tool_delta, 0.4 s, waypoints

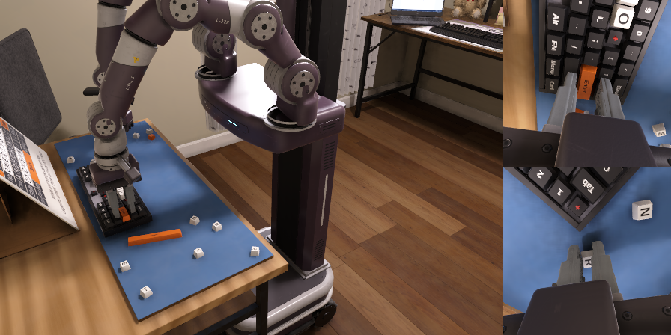R -394 605 1037, -1 100 -10, -99 0 11, 14. L -300 587 746, 0 100 -1, 86 1 52, 25. Base. Camera 1399, 0 54 84, 100 1 0

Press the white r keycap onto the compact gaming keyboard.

R524496457498497545497 L455538483502502481500 B501499500
